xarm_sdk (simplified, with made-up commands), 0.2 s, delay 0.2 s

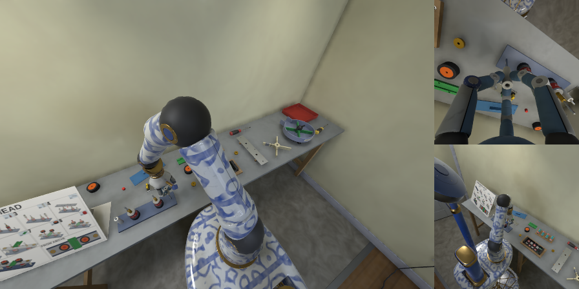R 407 179 129, -1 1 -100, 1 100 1, 13, tips 0 -13 146, 12 7 146, -14 8 146. Base. Camera 9 113 802, 59 -32 -74, -48 -88 0
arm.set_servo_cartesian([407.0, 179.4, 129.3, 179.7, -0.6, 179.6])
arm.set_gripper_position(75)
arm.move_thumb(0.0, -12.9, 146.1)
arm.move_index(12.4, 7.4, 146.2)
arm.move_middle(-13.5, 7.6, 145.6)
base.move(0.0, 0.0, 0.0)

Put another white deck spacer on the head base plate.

arm.set_servo_cartesian([407.2, 179.4, 123.6, 179.7, -0.5, 179.6])
arm.set_gripper_position(0)
arm.move_thumb(0.0, -5.4, 142.6)
arm.move_index(2.5, 1.2, 140.2)
arm.move_middle(-4.6, 2.6, 140.8)
